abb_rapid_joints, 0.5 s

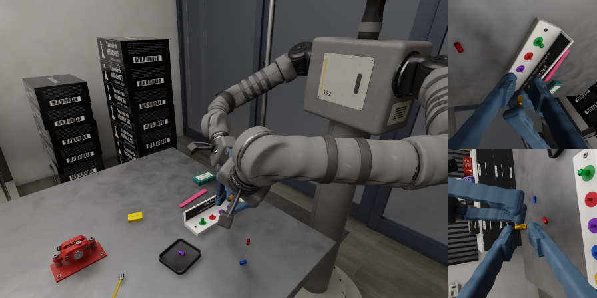R joints 54 31 -67 97 -106 38 -142, 577 83 96, 27 87 -41, 14 -46 -88, 15. L joints 77 34 -79 70 -95 91 -148, 616 107 96, -11 -58 -81, 49 -74 46, 18. Camera 896 541 492, -47 -77 -43, -85 52 1
T_ROB_R: MoveAbsJ [53.7,30.8,-67.0,97.3,-106.0,38.2,-142.1], vmax, fine, tool0;
T_ROB_R: g_MoveTo 15.1;
T_ROB_L: MoveAbsJ [77.3,33.7,-78.6,70.3,-94.6,90.8,-148.2], vmax, fine, tool0;
T_ROB_L: g_MoveTo 18.2;

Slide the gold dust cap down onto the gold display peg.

T_ROB_R: g_MoveTo 12.3;
T_ROB_L: MoveAbsJ [76.8,34.9,-78.2,74.6,-95.0,89.4,-144.7], vmax, fine, tool0;
